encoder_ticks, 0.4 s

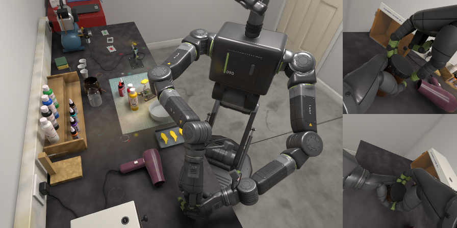R joints 89 10 -84 64 61 -63 40, 644 20 111, 1 1 -100, 95 32 1, 54, tips 7 11 124, 25 79 125, 7 82 125, -10 40 58, -21 40 53. L joints 59 21 -64 60 124 -24 5, 644 -16 53, -6 -94 -34, -100 7 -3, 21, tips 15 -26 123, 22 -64 124, 4 -60 123, -12 -64 121, -27 -75 109. Torso joints 283. Camera 998 96 856, -63 -30 -72, -44 90 1
3057,2160,1097,2772,2741,1332,2503,54,7,11,124,25,79,125,7,82,125,-10,40,58,-21,40,53,2718,2291,1323,2725,3457,1778,2106,21,15,-26,123,22,-64,124,4,-60,123,-12,-64,121,-27,-75,109,283

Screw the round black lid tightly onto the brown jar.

3052,2165,1108,2765,2766,1347,2439,40,22,47,115,22,63,122,6,60,119,-11,42,57,-21,41,51,2717,2291,1325,2725,3457,1778,2106,6,18,-52,116,21,-55,123,4,-60,123,-12,-60,119,-27,-70,108,283
